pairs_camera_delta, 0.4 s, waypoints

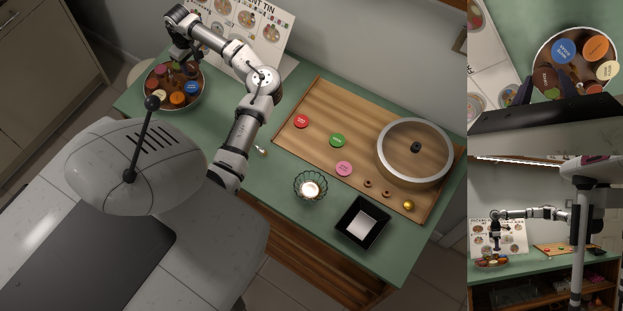R -142 -302 1527, 10 45 89, -64 71 -29, 49. Base. Camera 1312, -9 -44 -89

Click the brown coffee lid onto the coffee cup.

position x=-7 y=-3 z=+12 rotation rx=+0.4 ry=-0.2 rz=+0.0 grip=-12 | base forward=-1 left=+0 turn_left=+0.0
